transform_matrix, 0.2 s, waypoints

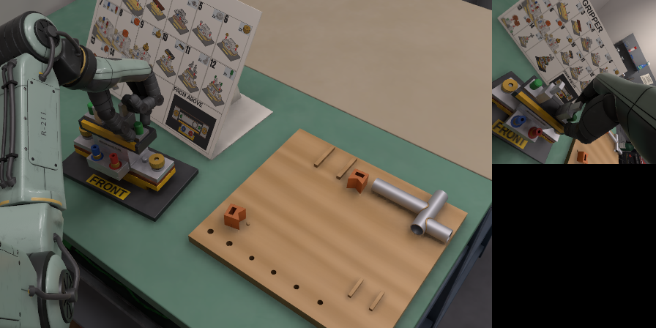R 625 173 153, -3 -26 -96, 98 -17 1, 11, tips 19 35 148, 21 77 149, 8 53 85, -13 48 79. Base. Camera 15 -265 819, 64 25 -73, 36 -93 -1
matrix: 0.172 0.985 -0.033 0.625 0.949 -0.174 -0.264 0.173 -0.266 0.014 -0.964 0.153; gripper: 0.011; thumb: 0.019 0.035 0.148; index: 0.021 0.077 0.149; middle: 0.008 0.053 0.085; ring: -0.013 0.048 0.079
base: 0.000 0.000 0.000

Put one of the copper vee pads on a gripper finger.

matrix: 0.172 0.985 -0.033 0.625 0.949 -0.174 -0.264 0.173 -0.266 0.014 -0.964 0.164; index: 0.020 0.078 0.149; middle: 0.008 0.053 0.088
